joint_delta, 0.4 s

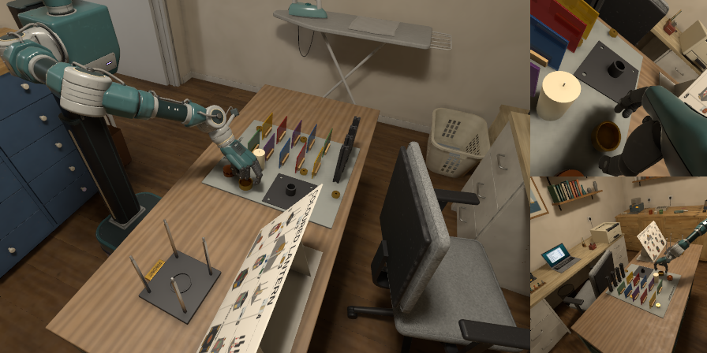R joints 94 13 -122 75 60 -48 83, 671 16 54, 0 0 -100, 100 0 0, 66, tips 15 6 124, 23 87 125, 6 88 125, -10 40 66, -22 39 60. Torso joints 740. Base. Camera 1062 -607 769, -33 64 -70, 88 47 2

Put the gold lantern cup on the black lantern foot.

R489496499489493504502490t500506500i500495500m500495500r500500500l501500500
